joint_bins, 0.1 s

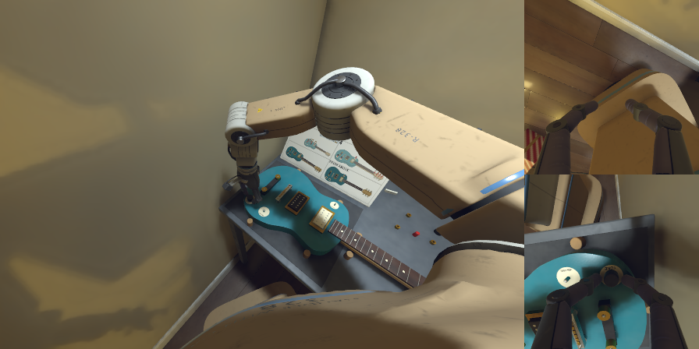R joints 95 0 -116 67 -68 13 139, 441 -107 821, -1 0 -100, 94 33 -1, 28, tips 0 -23 146, 0 22 146. L joints 16 28 -120 53 1 -21 -97, 50 331 430, 0 0 -100, 84 -54 0, 40, tips 0 28 146, 0 -28 147. Torso joints 477. Base. Head -20 49. Camera 96 -25 1343, 62 -23 -75, -34 -94 0

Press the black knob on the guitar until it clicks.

128 128 128 128 128 128 128 39 128 128 128 128 127 128 128 128 128 128 128 128 128 81 128 128 128 128 128 128 128 128 128 128 128 128
